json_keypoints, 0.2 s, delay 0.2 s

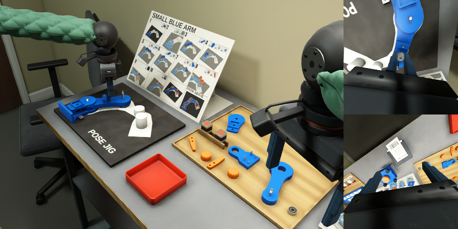R 526 -330 299, 0 0 -100, 32 95 0, 110. L 663 415 76, -1 0 -100, 52 85 0, 18. Base. Camera 161 -435 663, 56 59 -58, 73 -68 1
{"right": {"points": [525.6, -329.5, 419.5, 505.0, -391.5, 299.7, 546.1, -268.2, 299.3]}, "left": {"points": [663.8, 415.0, 196.4, 673.0, 431.3, 76.3, 653.3, 398.9, 76.4]}, "base": [0.0, 0.0, 0.000]}

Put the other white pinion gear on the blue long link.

{"right": {"points": [525.6, -329.7, 419.5, 504.9, -391.5, 299.6, 546.0, -268.2, 299.4]}, "left": {"points": [663.7, 416.0, 187.1, 668.4, 424.8, 67.1, 657.8, 407.4, 67.1]}}
